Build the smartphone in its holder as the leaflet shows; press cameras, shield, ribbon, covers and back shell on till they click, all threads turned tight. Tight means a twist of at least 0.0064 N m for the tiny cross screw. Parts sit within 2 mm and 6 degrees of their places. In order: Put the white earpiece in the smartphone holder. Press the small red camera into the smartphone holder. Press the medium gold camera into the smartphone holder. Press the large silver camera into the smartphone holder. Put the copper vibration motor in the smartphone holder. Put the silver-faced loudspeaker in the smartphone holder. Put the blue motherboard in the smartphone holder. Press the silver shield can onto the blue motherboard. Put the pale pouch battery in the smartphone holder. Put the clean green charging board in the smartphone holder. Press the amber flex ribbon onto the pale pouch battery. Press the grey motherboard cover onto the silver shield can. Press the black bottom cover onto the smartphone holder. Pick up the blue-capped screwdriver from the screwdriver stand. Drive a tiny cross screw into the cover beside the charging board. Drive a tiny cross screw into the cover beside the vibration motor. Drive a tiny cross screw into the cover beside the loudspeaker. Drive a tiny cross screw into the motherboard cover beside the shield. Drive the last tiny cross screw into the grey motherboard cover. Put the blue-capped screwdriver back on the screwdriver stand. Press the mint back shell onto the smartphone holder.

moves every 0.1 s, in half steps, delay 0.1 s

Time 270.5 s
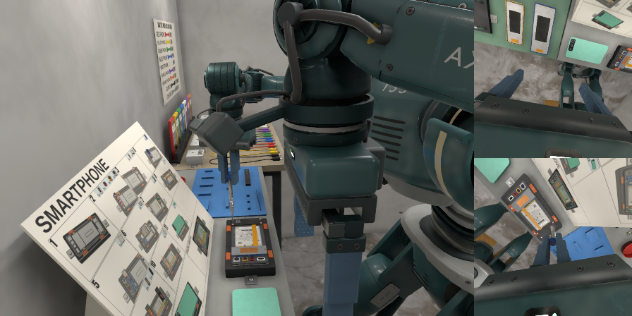C520 R493571411501600499407501538013e508530484 L517549314501600500499500600110e566515260

R502508501500548500500
R502508501501594498500
R501508503501614498500
R502508501501616498500
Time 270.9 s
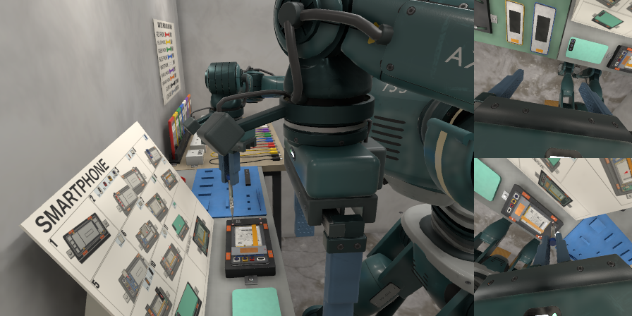C520 R493571411501600499427501568013e508530484 L517549314501600500499500600110e566515260

R502508501499618497500
R502508501499618497500
R502508501501618498500e501494503
R502508501501618498500e500492500
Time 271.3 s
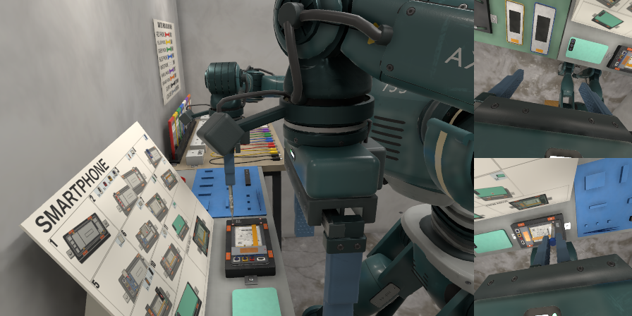C520 R493571411501600499507501600013e508530484 L517549314501600500499500600110e566515260

R500508500501618498500
R500508500499618497500
R502508501501620498500
R502508501501618498500
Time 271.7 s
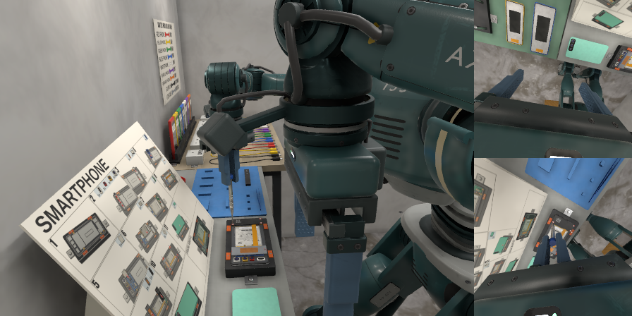C520 R493571411501600499582500557013e508528484 L517549314501600500499500600110e566515260

R502508501501618498500
R502508501501618498500
R502508501501618498500
R502508501501618498500
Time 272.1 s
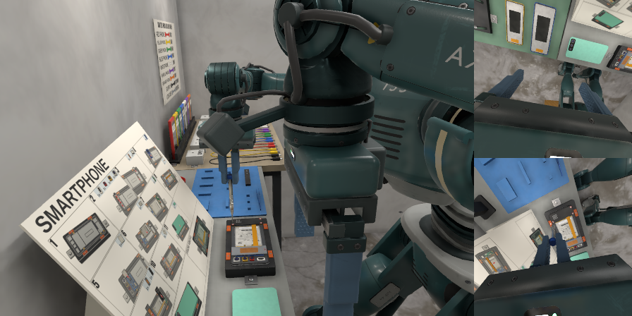C520 R493571411501600499598499482013e508528484 L517549314501600500499500600110e566515260

R502508501501618498500e500494500
R502508501501616498500e502492501
R502508501501616498500e500496500
R500508500501618498500e500498500
